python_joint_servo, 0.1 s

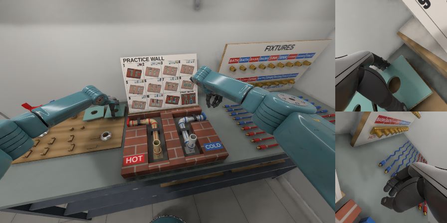R joints 89 15 -84 52 45 -102 107, 646 -252 98, -1 -3 -100, 28 -96 2, 11, tips 16 34 124, 24 60 125, 7 60 125. L joints 77 41 -78 66 50 -53 46, 674 327 32, 3 0 -100, -98 -17 -3, 96, tips 15 15 122, 21 -108 123, 4 -108 125. Torso joints 297. Base. Head 0 43. Camera 155 0 508, 73 0 -68, 0 -100 0
right.servo_j([1.554, 0.264, -1.459, 0.901, 0.784, -1.773, 1.861])
right.gripper.move(0.011)
right.move_thumb(0.016, 0.034, 0.124)
right.move_index(0.024, 0.060, 0.125)
right.move_middle(0.007, 0.060, 0.125)
left.servo_j([1.350, 0.708, -1.355, 1.158, 0.873, -0.918, 0.797])
left.gripper.move(0.096)
left.move_thumb(0.015, 0.015, 0.122)
left.move_index(0.021, -0.108, 0.123)
left.move_middle(0.004, -0.108, 0.125)
torso.move(0.297)
base.move(0.000, 0.000, 0.000)
head.move(-0.002, 0.751)

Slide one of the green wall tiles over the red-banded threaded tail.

right.servo_j([1.555, 0.266, -1.459, 0.906, 0.784, -1.775, 1.863])
right.move_index(0.024, 0.060, 0.126)
left.servo_j([1.369, 0.719, -1.346, 1.183, 0.883, -0.950, 0.791])
left.gripper.move(0.093)
left.move_thumb(0.015, 0.003, 0.125)
left.move_index(0.021, -0.100, 0.126)
left.move_middle(0.004, -0.105, 0.126)
